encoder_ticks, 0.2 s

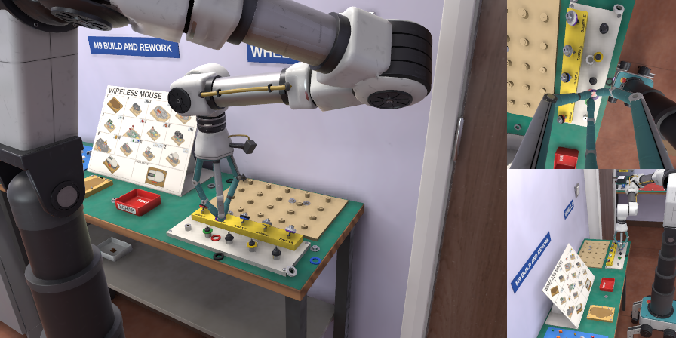R joints 66 42 -107 138 50 -82 -64, 332 -75 87, 4 2 -100, -96 26 -3, 10, tips 0 -7 199, 14 9 200, -10 4 200. Torso joints 487. Camera -268 -622 545, 73 55 -40, 58 -81 -5
2798,2531,826,3617,2620,1119,1324,10,0,-7,199,14,9,200,-10,4,200,487

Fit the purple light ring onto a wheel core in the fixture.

2818,2652,824,3641,2640,1154,1230,0,0,1,196,4,3,196,1,-1,196,487
